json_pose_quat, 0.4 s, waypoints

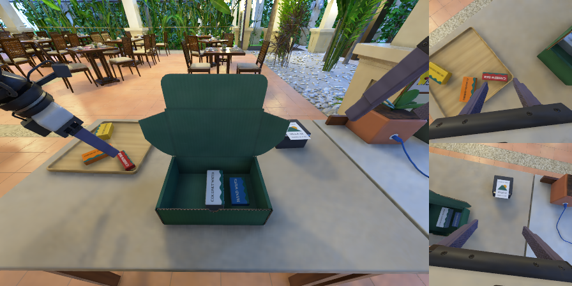R 438 -279 274, 35 6 -93, 18 -98 0, 128. L 426 380 114, 32 -15 -93, -42 -91 1, 72. Base. Head 8 40. Camera 154 12 399, 76 11 -64, 14 -99 0
{"right": {"position": [0.438, -0.279, 0.274], "rotation": [0.016, -0.979, -0.088, -0.182], "gripper": 0.128}, "left": {"position": [0.426, 0.380, 0.114], "rotation": [0.042, 0.960, -0.211, 0.176], "gripper": 0.072}, "base": [0.000, 0.000, 0.000], "head": [0.140, 0.697]}

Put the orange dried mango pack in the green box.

{"right": {"rotation": [0.015, -0.979, -0.088, -0.182]}, "left": {"position": [0.460, 0.524, 0.097], "rotation": [0.057, 0.929, -0.329, 0.163], "gripper": 0.075}}
